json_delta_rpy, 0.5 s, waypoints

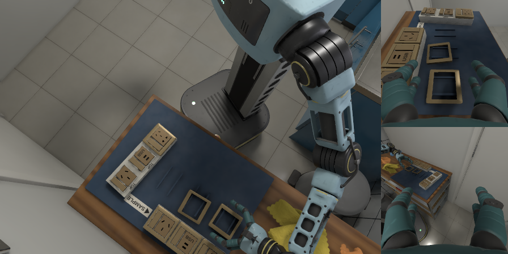R 359 -298 409, 52 70 -49, 82 -57 5, 112, tips 19 -66 131, 19 66 131, -19 66 131, -19 -66 131. L 380 448 82, 34 -74 -58, -91 -41 0, 98, tips 19 57 131, 19 -57 131, -19 -58 131, -19 58 131. Base. Camera 463 343 987, -15 -23 -96, -86 51 2

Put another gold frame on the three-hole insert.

{"right": {"position": {"x": -0.1, "y": 0.0, "z": 0.0}, "rotation": {"roll": 0.0, "pitch": -0.1, "yaw": 0.0}}, "left": {"position": {"x": -0.3, "y": -0.2, "z": -16.5}, "thumb": {"thumb_x": 0.0, "thumb_y": 0.1, "thumb_z": 0.0}, "index": {"index_x": 0.0, "index_y": 0.0, "index_z": 0.3}, "middle": {"middle_x": 0.0, "middle_y": 0.1, "middle_z": -0.2}, "ring": {"ring_x": 0.0, "ring_y": 0.2, "ring_z": -0.3}}, "base": {"forward": -0.1, "left": -0.1, "turn_left": 0.0}}
